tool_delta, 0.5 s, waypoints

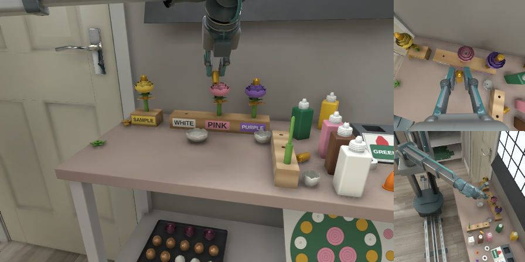R 44 93 616, -3 74 67, 100 0 5, 18. Base. Camera 1077, -1 38 92, 100 1 0

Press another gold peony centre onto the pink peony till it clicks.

R541519546496562503493 B500500500
